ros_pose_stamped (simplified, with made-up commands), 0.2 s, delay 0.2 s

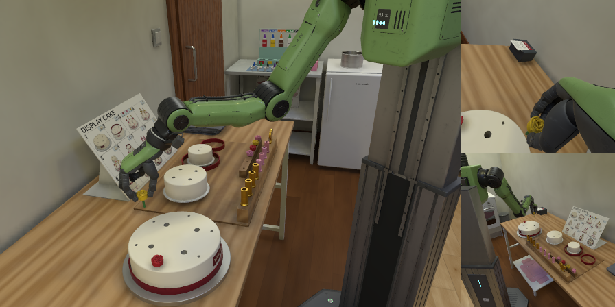R 616 -303 208, -1 0 -100, 92 -40 -1, 20, tips 15 28 124, 24 63 125, 6 63 125, -10 43 56. Base. Camera 856 431 676, -52 -73 -44, -81 59 -3
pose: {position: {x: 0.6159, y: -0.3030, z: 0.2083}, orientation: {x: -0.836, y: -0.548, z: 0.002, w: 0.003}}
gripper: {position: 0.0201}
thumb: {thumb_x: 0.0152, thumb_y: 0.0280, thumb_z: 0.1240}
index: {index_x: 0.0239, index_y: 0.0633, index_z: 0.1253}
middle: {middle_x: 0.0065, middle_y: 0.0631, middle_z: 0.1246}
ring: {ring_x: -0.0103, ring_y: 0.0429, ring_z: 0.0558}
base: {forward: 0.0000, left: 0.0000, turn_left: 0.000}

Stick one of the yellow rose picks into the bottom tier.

pose: {position: {x: 0.6606, y: -0.2804, z: 0.2172}, orientation: {x: -0.811, y: -0.585, z: -0.001, w: -0.001}}
gripper: {position: 0.0054}
thumb: {thumb_x: 0.0162, thumb_y: 0.0428, thumb_z: 0.1200}
index: {index_x: 0.0225, index_y: 0.0555, index_z: 0.1232}
middle: {middle_x: 0.0063, middle_y: 0.0570, middle_z: 0.1220}
ring: {ring_x: -0.0103, ring_y: 0.0430, ring_z: 0.0557}
base: {forward: 0.0001, left: -0.0001, turn_left: 0.000}
